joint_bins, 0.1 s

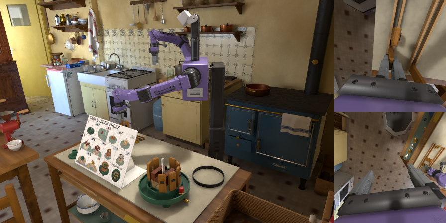R joints 152 54 64 115 -5 -124 100, 370 -206 486, 0 0 -100, 0 100 0, 94. L joints 76 22 90 66 -71 -96 44, 592 117 110, 0 0 -100, 50 87 0, 13. Torso joints 808. Base. Camera -3 1705 794, 14 -93 -35, -99 -14 -4

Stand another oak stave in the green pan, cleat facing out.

128 128 128 128 128 128 128 255 128 128 128 128 128 128 128 0 128 128 128 128
